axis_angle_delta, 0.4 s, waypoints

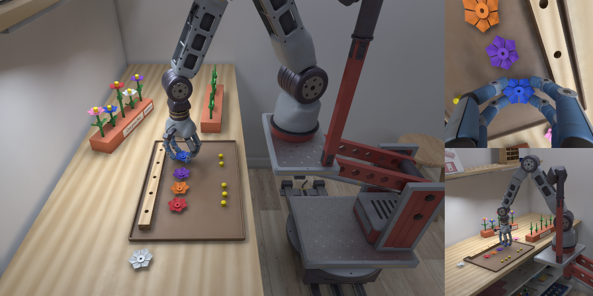R 693 143 34, 0 0 -100, 93 -37 0, 33, tips 18 -24 146, 18 25 146, -18 24 147, -18 -25 147. Base. Camera 576 927 658, -1 -80 -60, -100 1 1

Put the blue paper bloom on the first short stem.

position: -1.3 -11.2 9.7; rotation: 0.00 0.01 1.00 20.2; gripper: 3.1; thumb: 0.0 0.1 -0.1; index: 0.0 -0.1 -0.1; middle: 0.0 -0.1 -0.1; ring: 0.0 0.1 0.0
base: 0.0 0.0 0.0
